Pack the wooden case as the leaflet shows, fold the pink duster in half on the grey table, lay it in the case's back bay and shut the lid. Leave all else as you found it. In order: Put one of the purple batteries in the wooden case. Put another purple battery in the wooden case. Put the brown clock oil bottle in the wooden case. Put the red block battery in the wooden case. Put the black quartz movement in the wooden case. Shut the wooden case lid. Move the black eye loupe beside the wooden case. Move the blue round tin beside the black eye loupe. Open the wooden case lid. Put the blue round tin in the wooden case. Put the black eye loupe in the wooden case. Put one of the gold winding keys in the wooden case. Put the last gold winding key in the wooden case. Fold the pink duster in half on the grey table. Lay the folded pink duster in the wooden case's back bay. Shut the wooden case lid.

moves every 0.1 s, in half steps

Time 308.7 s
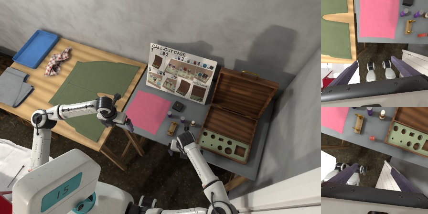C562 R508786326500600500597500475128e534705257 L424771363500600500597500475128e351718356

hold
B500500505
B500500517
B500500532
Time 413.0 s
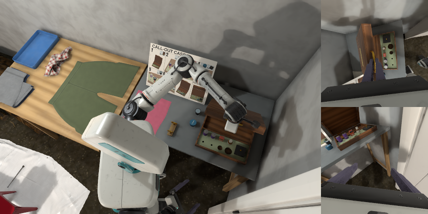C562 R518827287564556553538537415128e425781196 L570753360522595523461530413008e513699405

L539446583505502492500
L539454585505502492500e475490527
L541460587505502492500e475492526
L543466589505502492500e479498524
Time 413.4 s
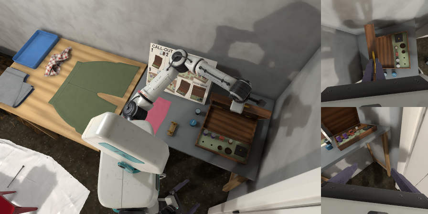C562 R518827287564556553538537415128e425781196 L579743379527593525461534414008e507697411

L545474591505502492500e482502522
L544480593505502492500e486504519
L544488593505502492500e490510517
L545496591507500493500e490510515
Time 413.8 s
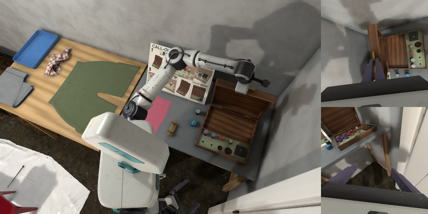C562 R518827287564556553538537415128e425781196 L588739400531591526462537416008e504699416

L539502583505500492500e495510512
L535506570505500494500e497510508
L527506551504500496500
L518506534502500496500
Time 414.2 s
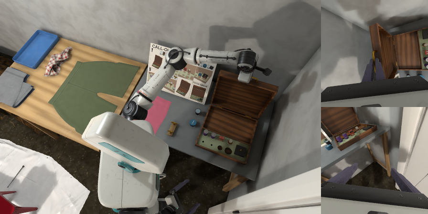C562 R518827287564556553538537415128e425781196 L594740414534590528462541417008e503701417

L515504526
L514504524502500496500
L509502513
L504500502
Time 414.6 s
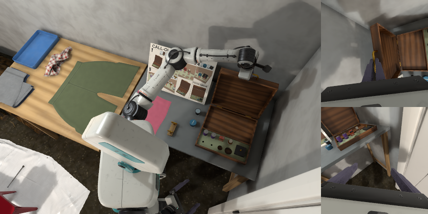C562 R518827287564556553537537415128e425781196 L596741418536589529462542417008e503702418

hold
hold
L502502498500498500532
hold
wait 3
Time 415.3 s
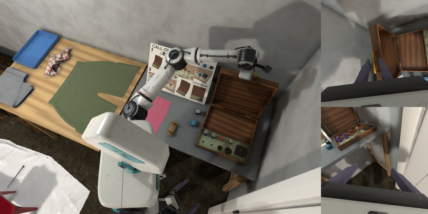C562 R518827287564556553537537415128e425781196 L597741418536589529462542417040e503702418

hold
L494486497
L487466491
L472464479500502504500
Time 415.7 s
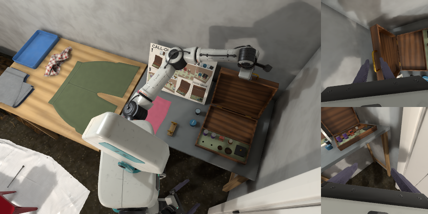C562 R518827287564556553537537415128e425781196 L595737417535589529463542417040e503701418

L455486467497504510500
L442520458496504518500
L433548453496504522500e489506513
L427564450495504524500e486510517
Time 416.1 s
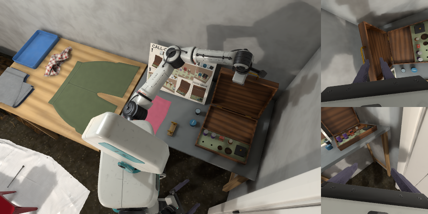C562 R518827287564556553537537415128e425781196 L583740408527593526456536418040e500701420

L423568452495506526500
L422572454495506528500
L426578460493506529500
L427582466493506531500
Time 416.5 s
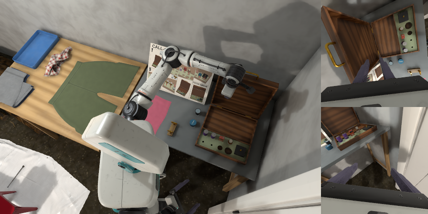C562 R518827287564556553538537415128e425781196 L567756398509597522447524419040e499705423

L426584474492508533500
L428584480493508531500e501528508
L429584482493506529500e497526510
L431584485495504524500e493528513
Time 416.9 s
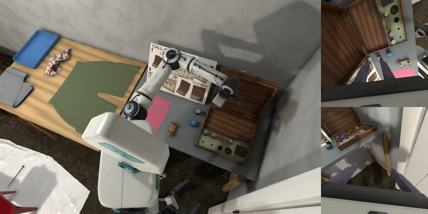C562 R518827287564556553537537415128e425781196 L551774393488598518439506421040e499712425

L431584487496504516500e486530517
L433582485497502510500
L433582485
L435582487
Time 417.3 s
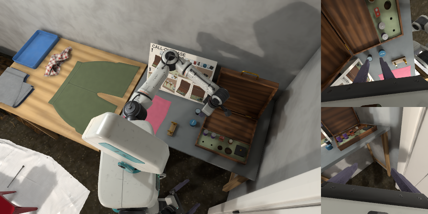C562 R518827287564556553538537415128e425781196 L538790391480597517437500422040e495719430

L435580487
L445572488
L463560492
L482540496
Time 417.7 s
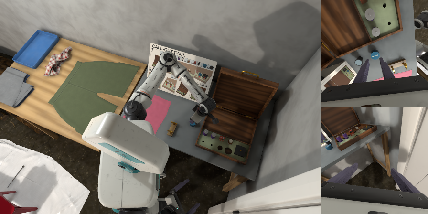C562 R518827287564556553538537415128e425781196 L525809388480597517437500422040e491725432

L492518497
hold
L500500500
hold
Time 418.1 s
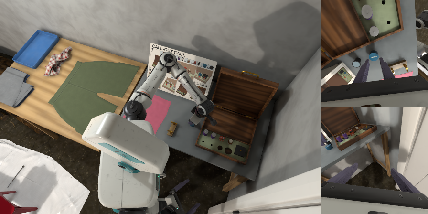C562 R518827287564556553538537415128e425781196 L524811387480597516437500422040e491726432

hold
hold
hold
L500500500500500500513
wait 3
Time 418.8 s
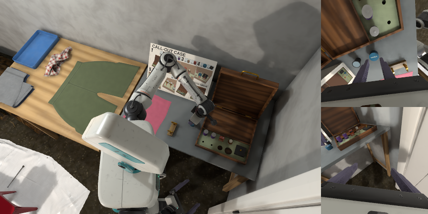C562 R518827287564556553537537415128e425781196 L524811387480597516437500422051e491726432

hold
hold
L500508500
L500522500500502500500e506500497
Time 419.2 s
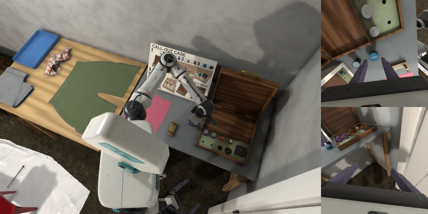C562 R518827287564556553537537415128e425781196 L524812388480597516437500422053e491726432

L500530500
L502530500
L500524500
L500510500500500500500
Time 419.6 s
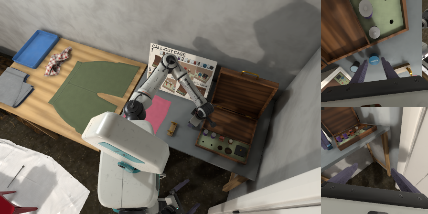C562 R518827287564556553537537415128e425780196 L524818388480597516436500423053e493727431

hold
hold
L500500498500500500460
L500500500500500500460
L500500500500500500460
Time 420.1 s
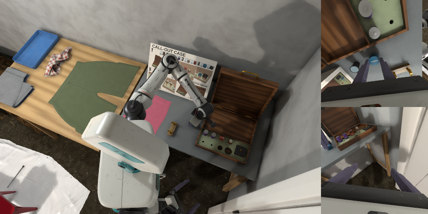C562 R518827287564556553537537415128e425780196 L524818387480597516436500423040e493727431

L500500500500500500460
L500496500
L502470498
L507442495500502500500
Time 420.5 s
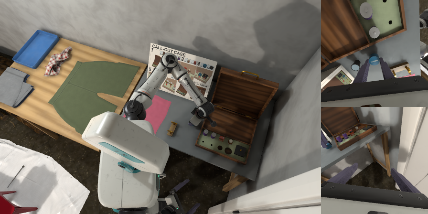C562 R518827287564556553537537415128e425780196 L524815387480597516436500423039e492727432

L520426480500506500500
L538426462500512502500
L558448444502518502500e568470449
L572476431502522500500
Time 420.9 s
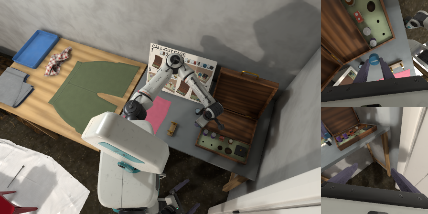C562 R518827287564556553537537415128e425780196 L534800378481596519428500430039e500721426

L578492426500524500500
L579498424498524500500
L579500424498524498500
L579502424498526496500
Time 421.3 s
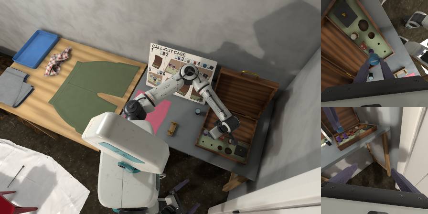C562 R518827287564556553537537415128e425781196 L551800361484596522417499445039e517720408

L579502424498526498500e550498409
L578502426500524498500
L576508430500524496500
L567520437498522498500
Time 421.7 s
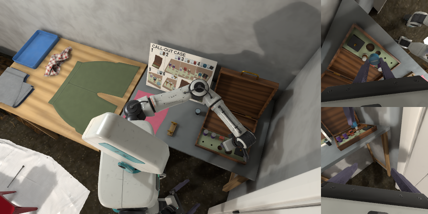C562 R518827287564556553537537415128e425781196 L566800347488596524409499459039e527721387

L542538462498514498500
L517550488
L504538502
hold
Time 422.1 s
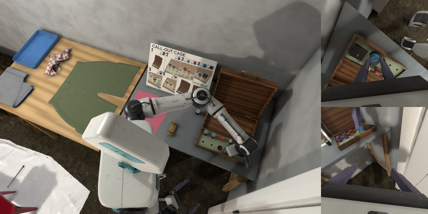C562 R518827287564556553537537415128e425781196 L571808342490597524406499465039e529727380

hold
hold
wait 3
L500510502504500500500
L500520504508500503500
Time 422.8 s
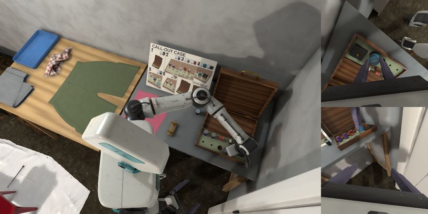C562 R518827287564556553538537415128e425781196 L571809342490596525406500465039e529727379

L500526502
L500526500502500500500
L500524500
L500518500
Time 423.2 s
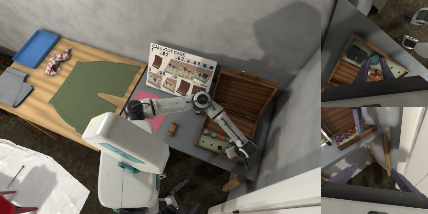C562 R518827287564556553537537415128e425781196 L571815342489596528407500464039e529731377

L500510500
hold
hold
L500502500500500500510
hold
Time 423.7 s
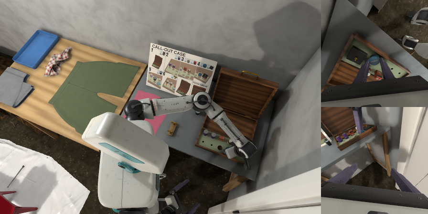C562 R518827287564556553537537415128e425781196 L571816342490596528407500465039e529731377

hold
hold
L498484502
L496454504e501468512
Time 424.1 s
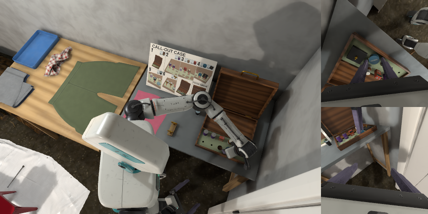C562 R518827287564556553537537415128e425781196 L571813342490596528406500465049e529731377

L486440523498500500500e489456545
L468448555492500497500e479460588
L454468578490498497500e461472617
L446486587488498497500e449486621
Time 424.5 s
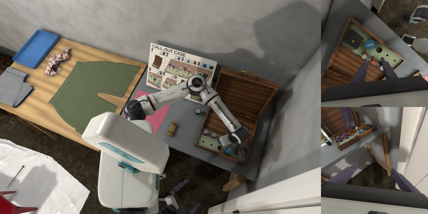C562 R518827288564556553538537415128e425781196 L563804355492597522407501464049e524722394

L442498590488500497500e437496618
L442502592488500497500e426494611
L442502592488500499500
L442500590488500499500
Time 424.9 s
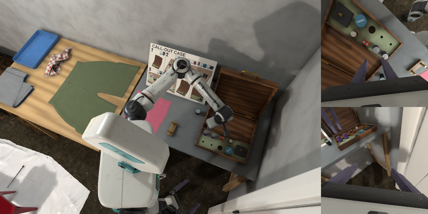C562 R518827287564556553538537415128e425781196 L552804373495599514407501465049e508721419

L444500591488500497500
L444500591488500497500
L444502591488500497500
L444502591488500497500
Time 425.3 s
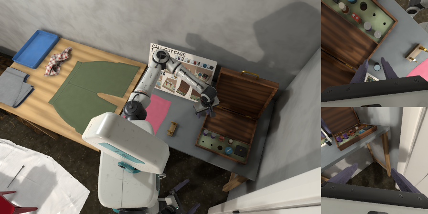C562 R518827287564556553538537415128e425781196 L538804395499600503406500465049e483724436

L454512574492500497500
L471528543496500500500
L488532519
L497518508
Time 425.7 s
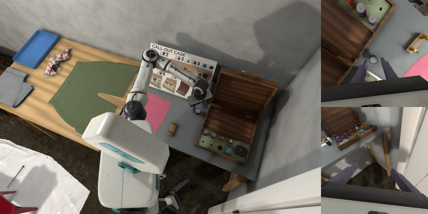C562 R518827287564556553538537415128e425781196 L533809403500600500406500465049e469727441

L500504502500498500500
hold
hold
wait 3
L502514502
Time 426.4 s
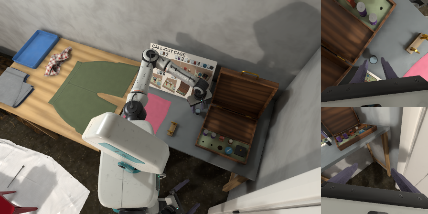C562 R518827287564556553537537415128e425781196 L533809404500600500407500464049e469727441

L504528504500502500500
L504534504
L502530500
L500516498
